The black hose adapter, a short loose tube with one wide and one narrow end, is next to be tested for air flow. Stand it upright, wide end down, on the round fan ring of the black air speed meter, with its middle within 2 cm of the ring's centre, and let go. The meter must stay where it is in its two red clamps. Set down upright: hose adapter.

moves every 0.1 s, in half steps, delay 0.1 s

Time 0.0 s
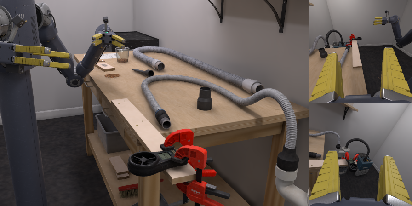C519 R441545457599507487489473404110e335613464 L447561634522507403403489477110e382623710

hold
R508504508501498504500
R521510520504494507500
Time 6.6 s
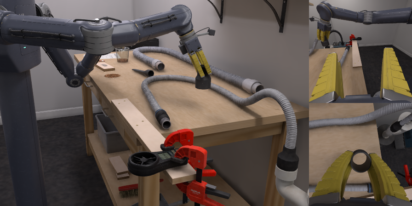C519 R550576557545589503505500400041e456537508 L447561634522507403403489477110e382623710

R456470399500516502500
R455482397500516502500
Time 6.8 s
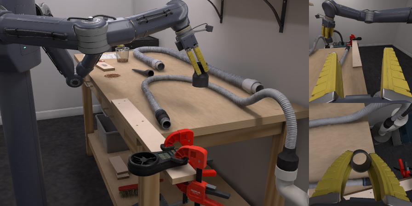C519 R546573549545589501501500400041e453535497 L447561634522507403403489477110e382623710

R455492397500518502500
R455498396500518500500
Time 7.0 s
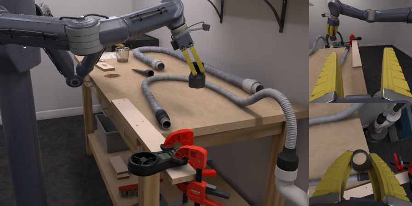C519 R542572538545590498494500400041e448535487 L447561634522507403403489477110e382623710

R455500394498518500500
R455500395499518502500
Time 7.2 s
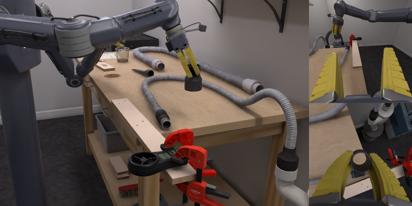C519 R537572526545589495488500401041e443535478 L447561634522507403403489477110e382623710

R455500397500520502500
R455500397500520502500e449506432
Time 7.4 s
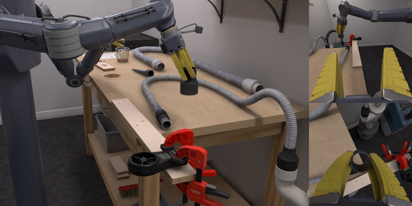C519 R532572515544590491480500402041e438534470 L447561634522507403403489477110e382623710

R455500397500518500500
R455500397500518500500
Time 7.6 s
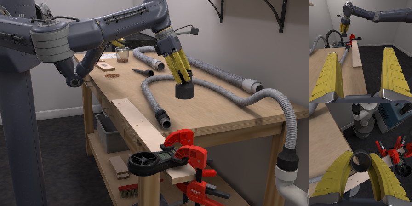C519 R527572504543590489474500404041e432535462 L447561634522507403403489477110e382623710

R455500397500518502500
R455500397500518502500
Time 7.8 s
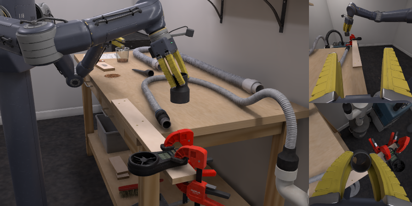C519 R521572490542590485466501406041e425535456 L447561634522507403403489477110e382623710

R454500398498518500500
R454500398498516500500
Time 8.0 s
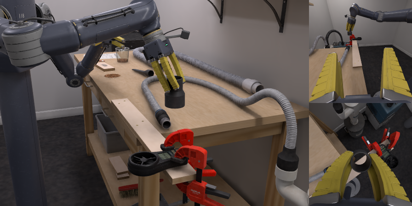C519 R517572481541590483461500408041e419535450 L447561634522507403403489477110e382623710

R456502399500516502500
R455502397500516502500
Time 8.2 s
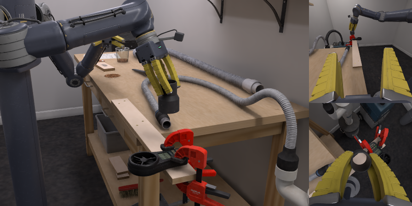C519 R512572470540590481456500410041e412535445 L447561634522507403403489477110e382623710

R455504397500514500500
R456514399500512500500
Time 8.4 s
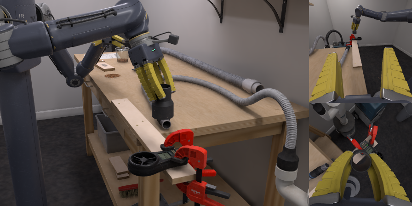C519 R506573456538590478450501413041e405535441 L447561634522507403403489477110e382623710

R457528405498512500500
R465544422
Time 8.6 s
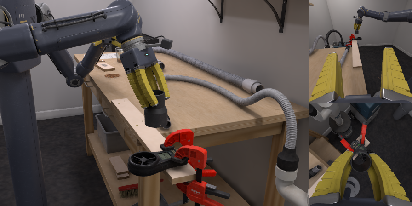C519 R502576449537590477447500415041e399536437 L447561634522507403403489477110e382623710

R474552442
R486552468
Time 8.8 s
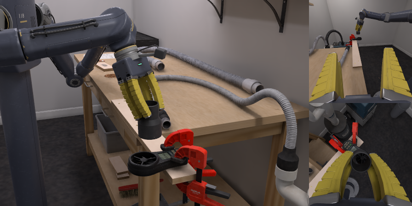C519 R499583441537590476446500416041e394538435 L447561634522507403403489477110e382623710

R494542485
R499524496500502500500
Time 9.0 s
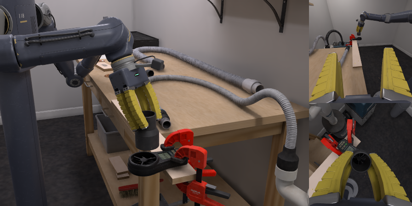C519 R499586440537590476446500416041e393540435 L447561634522507403403489477110e382623710

hold
hold
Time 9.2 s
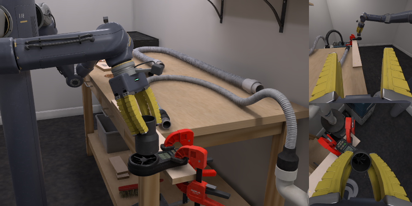C519 R499587440537590476445500416041e393540435 L447561634522507403403489477110e382623710

R500500502
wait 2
R495510505
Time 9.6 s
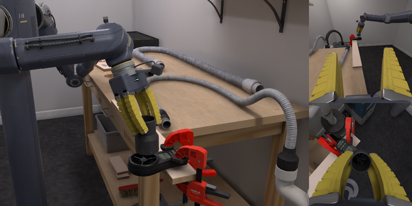C519 R499587440537590476445500416041e393540435 L447561634522507403403489477110e382623710

R490522511
R490526509
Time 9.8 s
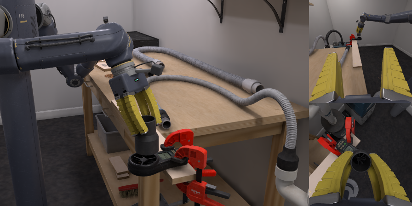C519 R498589441537590476445500416041e392541435 L447561634522507403403489477110e382623710

R493524506
R497522503
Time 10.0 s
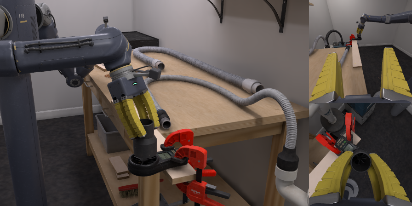C519 R497592442537590476445500416041e392542435 L447561634522507403403489477110e382623710

R500518500
R500514500
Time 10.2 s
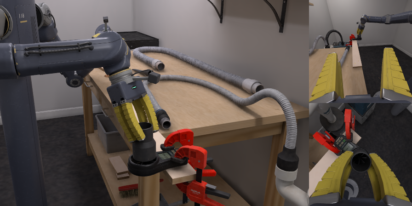C519 R497594442537590476446500416041e391543435 L447561634522507403403489477110e382623710

R500510500
hold
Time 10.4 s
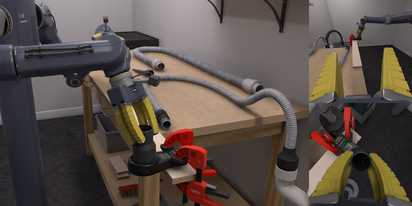C519 R497596442537590476445500416041e391543435 L447561634522507403403489477110e382623710

hold
hold
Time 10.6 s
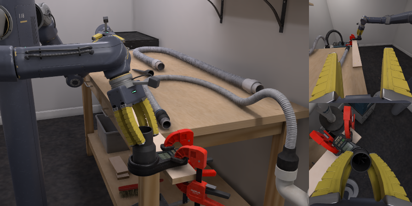C519 R497596442537590476445500416041e391543435 L447561634522507403403489477110e382623710

R500500500500498498539
hold
R500500500500500500500
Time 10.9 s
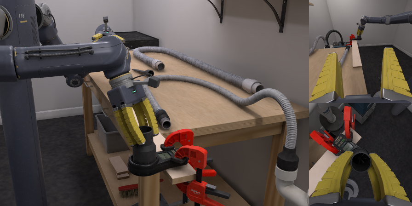C519 R497596442538589476446500416042e391544435 L447561634522507403403489477110e382623710

hold
hold
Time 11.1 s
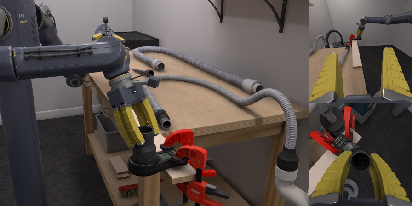C519 R497596442537590476446500416059e391544435 L447561634522507403403489477110e382623710

hold
hold
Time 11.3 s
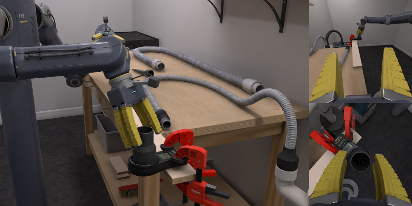C519 R497596442537590476446500416080e391544435 L447561634522507403403489477110e382623710

hold
R498490500
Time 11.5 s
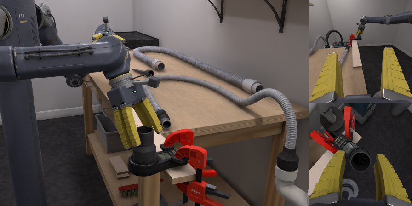C519 R497596442537590476446500416080e391544435 L447561634522507403403489477110e382623710

R498476500
R497456503
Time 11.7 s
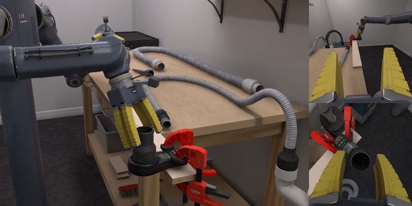C519 R497594442537590476446500416080e391543434 L447561634522507403403489477110e382623710

R491438506
R484424510500500500509
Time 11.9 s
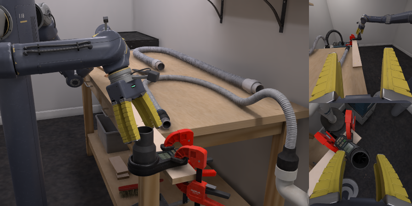C519 R496589443538590476446500416080e391540434 L447561634522507403403489477110e382623710

R475416516
R472418519500500502524
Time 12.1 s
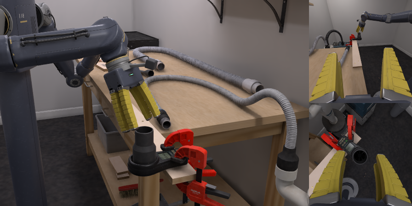C519 R494580444538589476446500416080e389537433 L447561634522507403403489477110e382623710

R470424519
R473438517500500500529
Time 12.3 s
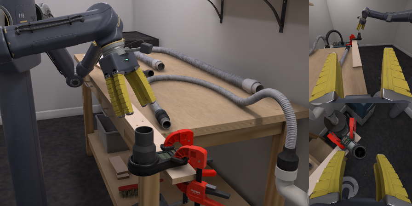C519 R490569446537590476446500416091e388533433 L447561634522507403403489477110e382623710

R480454513
R490472509
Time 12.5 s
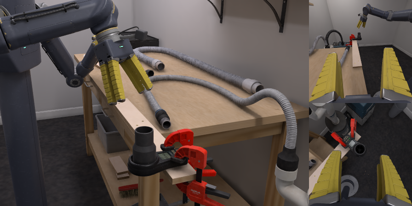C519 R487564448538589476446500416110e387531432 L447561634522507403403489477110e382623710

R497488503
hold
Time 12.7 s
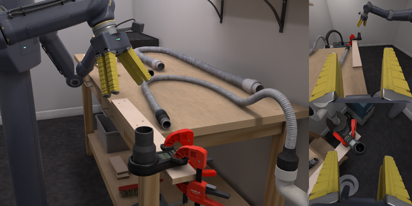C519 R487562448538589476446500416110e387531432 L447561634522507403403489477110e382623710

hold
hold
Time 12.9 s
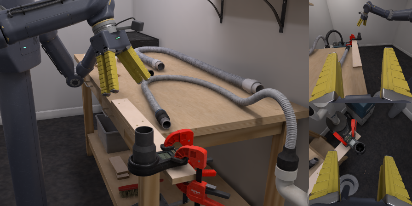C519 R487562448538589476446500416110e387531432 L447561634522507403403489477110e382623710

hold
hold
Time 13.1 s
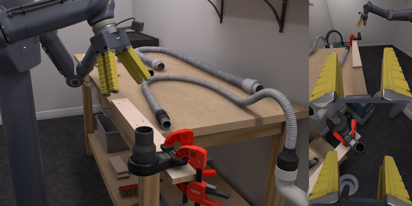C519 R487562448538589476446500416110e387531432 L447561634522507403403489477110e382623710

hold
hold
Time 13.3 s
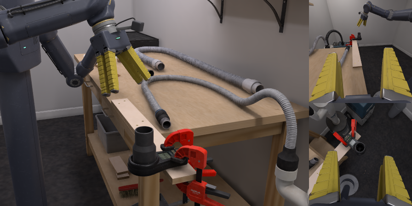C519 R487562448538589476446500416110e387531432 L447561634522507403403489477110e382623710

hold
hold
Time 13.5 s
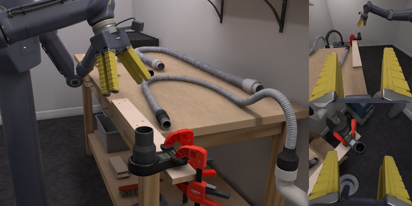C519 R487562448538589476446500416110e387531432 L447561634522507403403489477110e382623710

done
